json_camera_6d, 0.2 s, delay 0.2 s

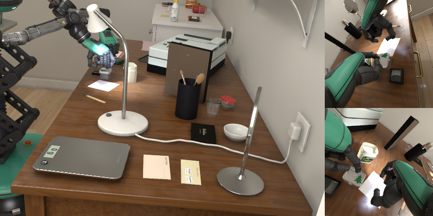R -246 -157 1453, -3 88 47, 99 8 -10, 19, tips 17 23 107, 17 71 108, 6 43 74, -10 40 66, -21 39 60. L -249 -202 1572, -7 94 34, -49 -33 81, 0, tips 33 -78 94, 29 -109 122, 6 -40 64, -10 -38 59, -22 -37 55. Base. Camera 529, 9 -91 -41
{"right": {"position": [-0.246, -0.157, 1.453], "rotation": [0.126, -0.461, 0.878, 0.992, 0.083, -0.098], "gripper": 0.019, "thumb": [0.017, 0.023, 0.107], "index": [0.017, 0.071, 0.108], "middle": [0.006, 0.043, 0.074], "ring": [-0.010, 0.040, 0.066], "little": [-0.021, 0.039, 0.060]}, "left": {"position": [-0.249, -0.202, 1.572], "rotation": [-0.872, 0.107, -0.478, -0.485, -0.326, 0.811], "gripper": 0.000, "thumb": [0.033, -0.078, 0.094], "index": [0.029, -0.109, 0.122], "middle": [0.006, -0.040, 0.064], "ring": [-0.010, -0.038, 0.059], "little": [-0.022, -0.037, 0.055]}, "base": [0.000, 0.000, 0.000]}

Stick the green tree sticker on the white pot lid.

{"right": {"position": [-0.246, -0.159, 1.459], "rotation": [0.126, -0.461, 0.878, 0.992, 0.084, -0.098], "gripper": 0.019, "thumb": [0.017, 0.023, 0.107], "index": [0.017, 0.071, 0.108], "middle": [0.006, 0.043, 0.073], "ring": [-0.010, 0.040, 0.066], "little": [-0.021, 0.039, 0.060]}, "left": {"position": [-0.254, -0.243, 1.585], "rotation": [-0.859, 0.118, -0.497, -0.509, -0.290, 0.810], "gripper": 0.000, "thumb": [0.032, -0.078, 0.095], "index": [0.029, -0.109, 0.122], "middle": [0.006, -0.040, 0.064], "ring": [-0.010, -0.038, 0.059], "little": [-0.022, -0.037, 0.055]}, "base": [0.000, 0.000, 0.000]}
